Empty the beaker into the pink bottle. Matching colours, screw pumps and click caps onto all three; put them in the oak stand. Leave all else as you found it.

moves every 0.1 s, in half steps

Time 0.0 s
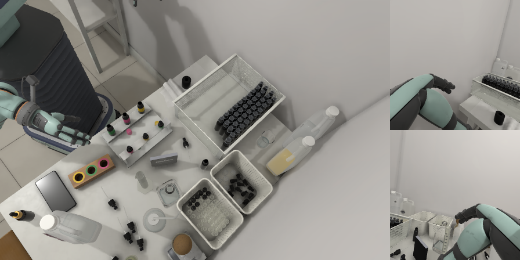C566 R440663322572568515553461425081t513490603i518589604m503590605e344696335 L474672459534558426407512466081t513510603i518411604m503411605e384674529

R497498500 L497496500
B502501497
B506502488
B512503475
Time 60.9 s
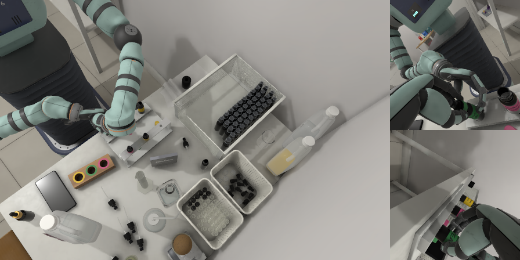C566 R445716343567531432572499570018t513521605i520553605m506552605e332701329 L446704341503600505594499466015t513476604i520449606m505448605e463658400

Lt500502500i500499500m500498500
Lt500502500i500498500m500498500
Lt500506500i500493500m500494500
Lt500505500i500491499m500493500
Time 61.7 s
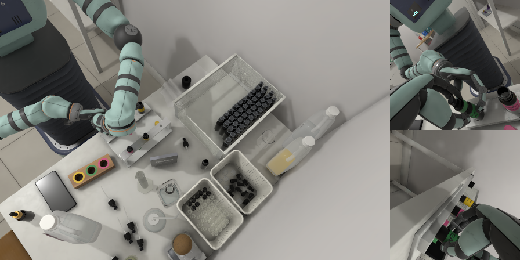C566 R445716343567531432571499570018t513521605i520553605m506552605e332701329 L446704341503600505594499466030t513482604i520438605m505440605e463658400

L497496503500494500500
L497496503499458499500
L499498501498418496500
L500498503497400494500
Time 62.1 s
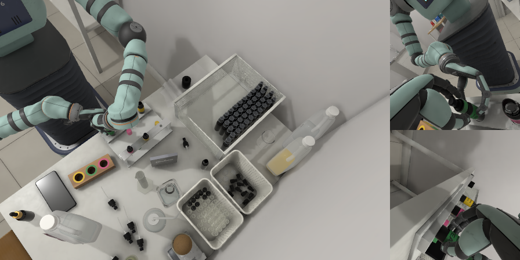C566 R445716343567531432571499570018t513521605i520553605m506552605e332701329 L445704341503600505599498487030t513482604i520440605m505439605e467661407

L500498503496398496500
L499498501496398496500e524526578
L497496500496398496500
L499496501496398496500
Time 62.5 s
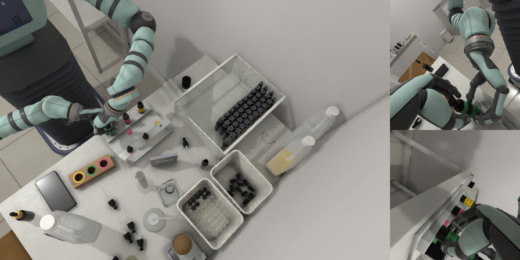C566 R445716344567531432571499570018t513521605i520553605m506552605e332701329 L446704341503600505573494568030t513482604i520440605m505439605e473665424

L497498503496398496500e509506543
L496498502496398496500
L497496500496398496500
L499496499497398494500e488518481
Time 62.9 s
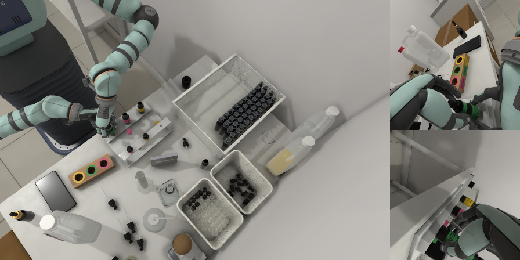C566 R445716344567531432571499570018t513521605i520553605m506552605e332701329 L446705341503600505506495600030t513482604i520440605m505439605e474666430

L499498499497398494500
L499498499497398494500
L497496500497404494500
L497494500497440494500
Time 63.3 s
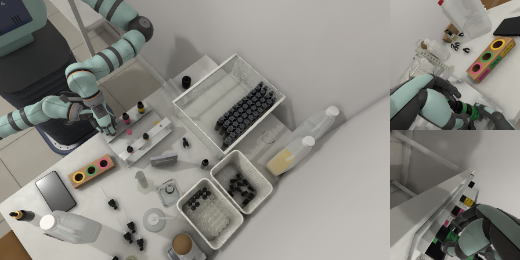C566 R445716343567531432571499570018t513521605i520553605m506552605e333701329 L445705341502600504436498577030t513482604i520440605m505439605e469670420

hold
L500498503501496499500
hold
hold
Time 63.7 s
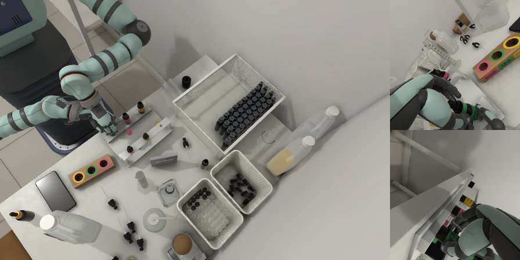C566 R445716344567531432571499570018t513521605i520553605m506552605e332701329 L446704341503600504429499570030t513482604i520440605m505439605e468671418

hold
L497496500
L497496503497500500500t500495500i500504500m500504500
L499496507493500505500
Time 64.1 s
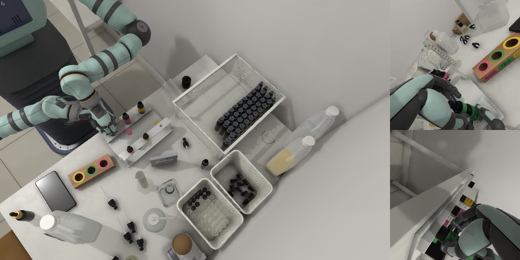C566 R445716343567531432571499570018t513521605i520553605m506552605e332701329 L445704341503600504429499570030t513482604i520440605m505440605e468671419

L498496509493500505500i500504500m500504500
Lt500496500i500504500m500504500
L499498501499500501500t499496500i500504500m500504500
Li500504500m500504500
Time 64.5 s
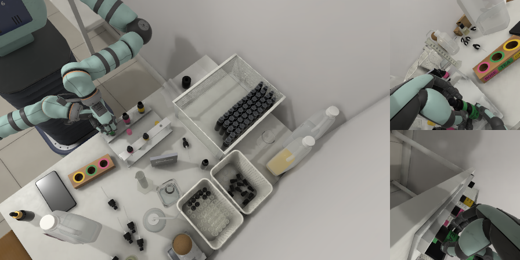C566 R445716344567531432571499570018t513521605i520553605m506552605e332701329 L445704342500600500429500570019t513476604i520445605m505445605e469671421

L500498500t500501500i500499500m500505500
Li500499500
L500498500500524500500t501494498i499503499m500501499
L499498501500564500500t501488497i499505499m500501499
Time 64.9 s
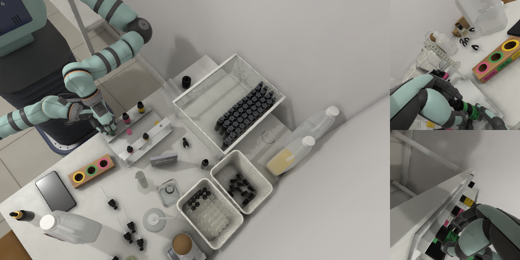C566 R445716344567531432571499570018t513521605i520553605m506552605e332701329 L445704342500600500431500572018t513477605i520445605m505449605e470671423

L499498501500592500500t500489498m500501499
L499496501500602500500t500491498i500505499m500503499
L499496501500604500500t500490497i499507498m500504498
L499496501499604501500t500489497m500505498
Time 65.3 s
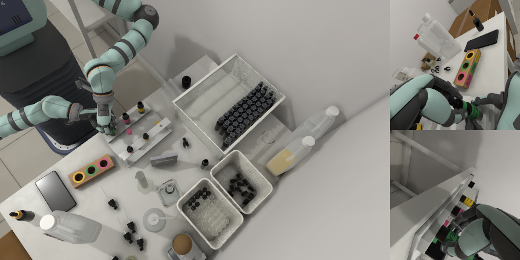C566 R445716344567531432571499570018t513521605i520553605m506552605e332701329 L445705342501600501491499600014t513474604i520446605m505448605e475665432

L499496499500602503500t500488496i499508498
L499496499500602503500e497494473
L499496499500602503500
L499496499499602501500
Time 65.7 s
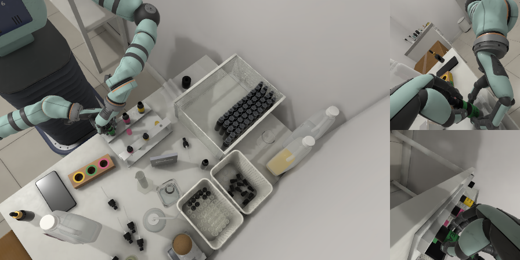C566 R445716344566531432572499570018t513521605i520553605m506552605e333702329 L446705342500600501570499571014t513473604i520446606m505448605e475663428

L497496500500604500500
L496496502500604500500
L496494502500602500500
L497494500500602500500
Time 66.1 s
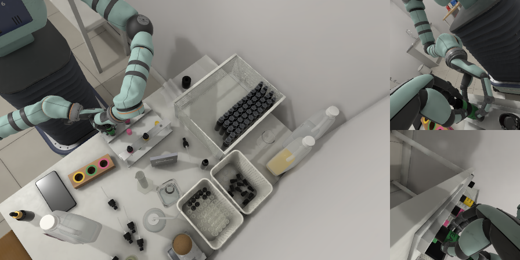C566 R445716344566531432572499570018t513521605i520553605m506552605e332702329 L446705342500600500600500502014t513473604i521446606m505448605e470660412

L497496500501580499500
L497496500500540497500
hold
hold
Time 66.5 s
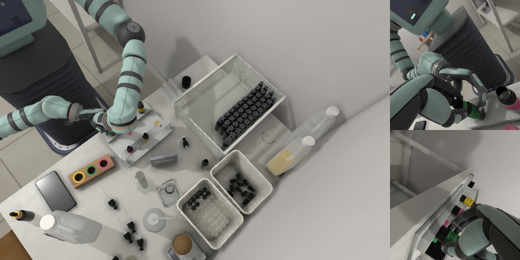C566 R445716343567531432572499570018t512522605i520553605m506552605e332702329 L445705342500600500594500465014t513473604i521446606m505448605e465657403

hold
hold
Rt503520494i499489497m499490496 Lt500494499i499504499m500503499
Rt504530488i498485494m499486493 Lt501500500i500501500m500501500
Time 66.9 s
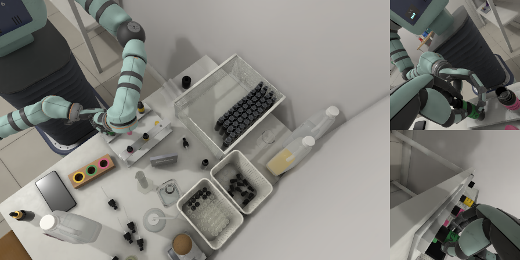C566 R445716343567531432572499570018t512522605i520552605m506552605e332702329 L446705342500600500594500466014t513473604i521446606m505448605e465657403

Rt504531487i497484494m499485493 Lt500501500i500499500m500499500
Rt504531487 Lt500501500i500498500m500498500
Ri497484494 Lt499501500i500497500m500497500
Rm498485492 Lt500502500i500497500m500497500
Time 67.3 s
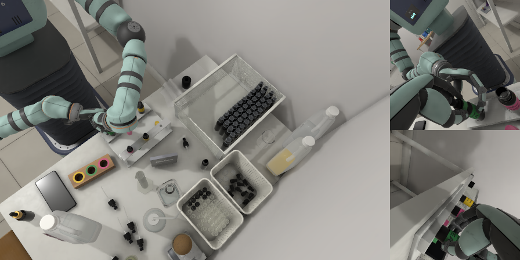C566 R445716343567531432571499570017t513523604i519552606m506552605e332702329 L446704342500600500594500466018t514476605i521444606m505446605e465657403

Lt499505500i500495500m500494500
Li500497500
Lt500504500
Lt500502500
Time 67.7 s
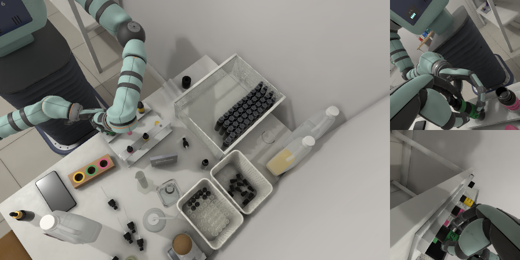C566 R445716343567531432571499570017t513523604i520552606m502551605e332702329 L446704342500600500594500466028t513480605i521440606m505440605e465657403

hold
hold
hold
hold
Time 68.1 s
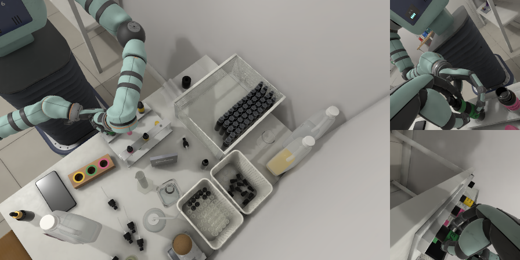C566 R445716343567531432571499570017t513522604i520552606m502551605e332702329 L446704342500600500594500466029t513481605i521440606m505440605e465657403

Rt502531487i498482493m502486493 L497496503500476500500
L497496503500436500500
L500498503500408500500
L500498503500400500500
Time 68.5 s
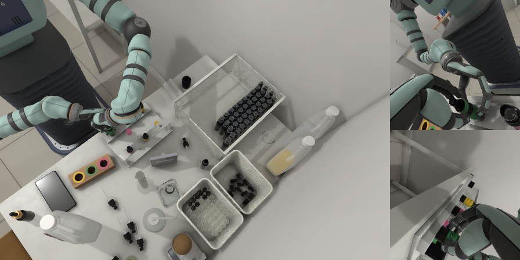C566 R445716343567531432571499570017t512522605i522551605m505552605e332702329 L445704342501600501600499497029t513481605i521440606m505440605e470660412

L500498503499398501500
L499496501497398500500
L497496500499398499500
L497498500499398501500e511502550
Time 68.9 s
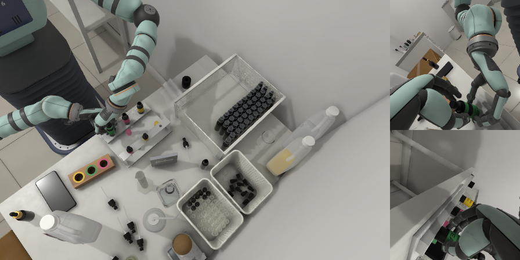C566 R445716344567531432571499570017t511522604i523551605m506552605e332702329 L446705342501600501574498567029t513481605i521440606m505440605e476661428

Rt506531487i494484493 L497498500499398501500
L496496502499398499500
L497496500499398499500e493520493
L499496499497398500500
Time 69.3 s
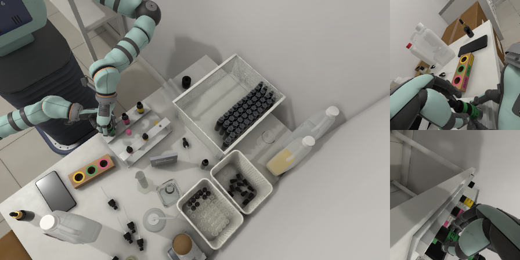C566 R445716344567531432571499570017t512522604i518552605m506552605e332701329 L445705342500600501497499600029t513481605i521440606m505440605e476663432

L499496499499396499500
L499496501499396499500
L499496501500420497500
L499496499500462497500
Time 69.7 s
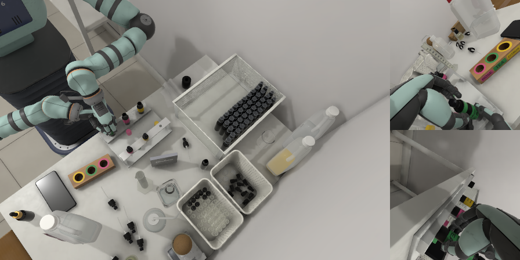C566 R445716343567531432572499570017t513522605i518552605m505551605e333702329 L445704342499600500436500577029t513481605i521440606m505440605e471668422

hold
hold
hold
hold
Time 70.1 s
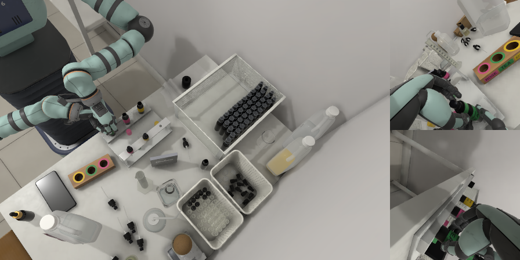C566 R445716344567531432571499570017t513522605i518552605m505551605e333702329 L446704342500600500429501571029t513481605i521440606m505440605e470668421

hold
L497498503
hold
L499498501
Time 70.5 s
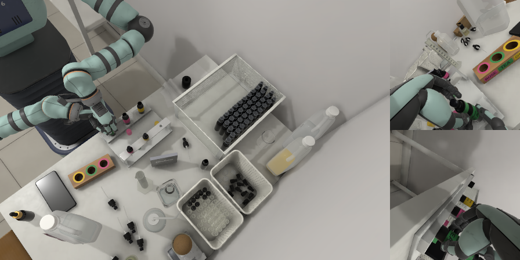C566 R445716343567531432571499570017t513522605i518552606m505551605e333702329 L445705342500600500429500571029t513481605i521440606m505440605e470668421

Rt503531487m499487494
hold
Lt500497500i499505500m500503500
L494498503501500501500t500494500i499507500m500505500
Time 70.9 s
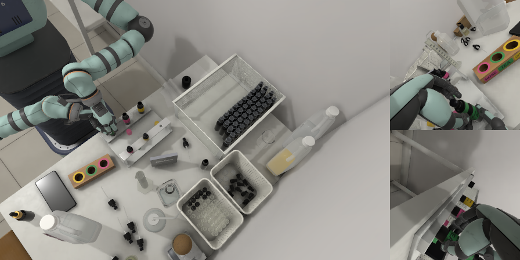C566 R445716343567531432571499570017t513522605i518552606m505551605e333702329 L446705342500600500429500571028t513481605i520441606m505440605e470668421

L493498505i500507500m500505500
L494498503t500495500i500507500m500505500
Lt500498500i500503499m500505500
Lt500501500i500502499m500505500
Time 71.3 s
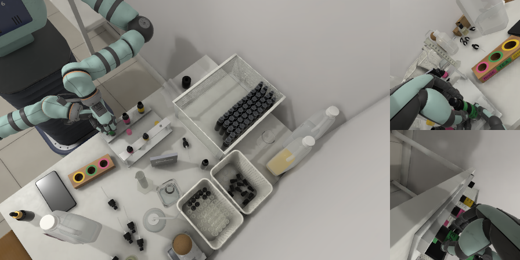C566 R445716344567531432571499570017t513522605i518552606m505551605e332702329 L445705342500600500429500571017t513476605i520447606m505446605e470669421

Rt502531487i499483493 Lm500505500
Lt500493498i499505499m500501499
L500498500500506500500t501488497i499507499m500502498
L500498500500542500500t501487497m500502498
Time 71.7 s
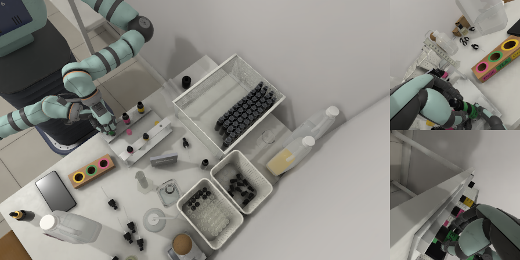C566 R445716344567531432571499570017t513522605i519552606m505551605e332702329 L445705342500600501431499572016t513476604i520448606m505448605e470668421

L499496501500580500500i499507498m500504498
L499496501500596500500
L499498501499600501500t501488497i498508497m500505498
L499498501499602501500t501486496i498508497
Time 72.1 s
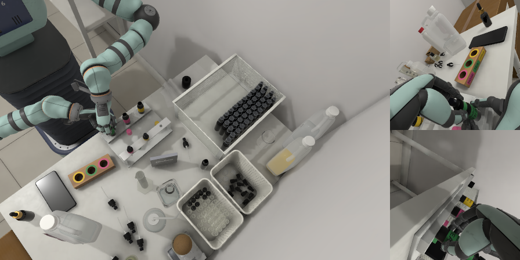C566 R445716344567531432571499570017t513522605i519552606m505551605e332702329 L445705342500600501490499599015t513475605i520449606m505448605e475664431

L500496500499600501500m500506498
L500496500499600501500
L500496500499600501500e493500469
L499496499499600501500
